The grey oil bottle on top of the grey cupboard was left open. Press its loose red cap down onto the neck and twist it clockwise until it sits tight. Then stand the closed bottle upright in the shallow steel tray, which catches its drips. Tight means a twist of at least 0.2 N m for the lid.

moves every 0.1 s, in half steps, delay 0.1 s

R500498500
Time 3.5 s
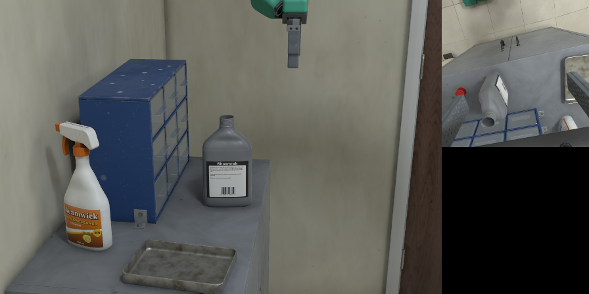C520 R538570566501600500486500401110e597492575

R498502509500494500500
R494512523499484502491
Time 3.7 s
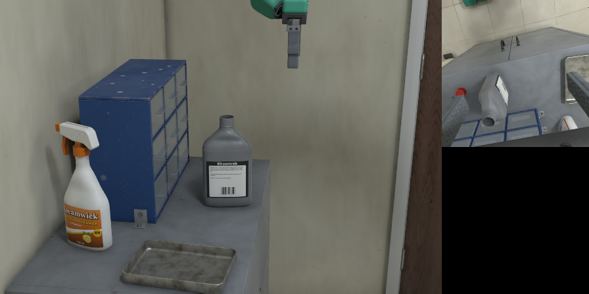C520 R538570566501600500487500401110e596492575

R483530548499468502500
R473550573502450501493
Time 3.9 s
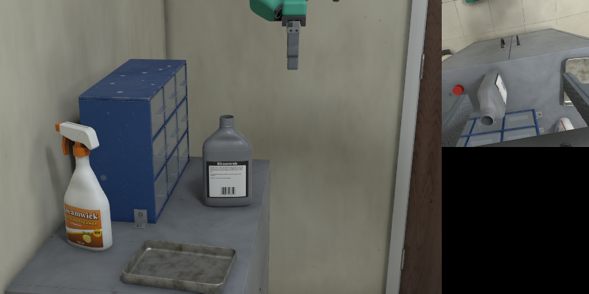C520 R537573571500600500498500400101e595493579

R466566594502436501500
R465572604500430500493
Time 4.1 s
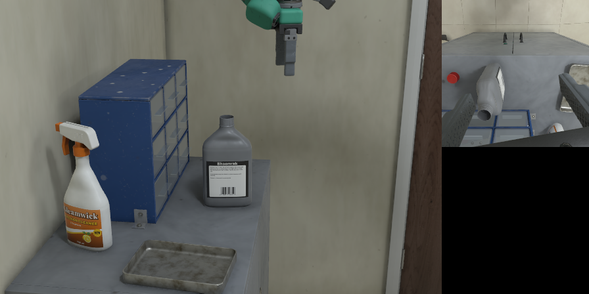C520 R533580581500600500521500402094e591497585

R464572605500428500500
R463572604502428501493
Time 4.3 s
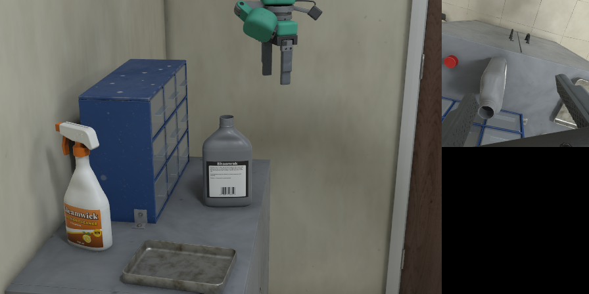C520 R529588592501600499546499411087e586502594

R465572604502426501500
R466572607502428501493
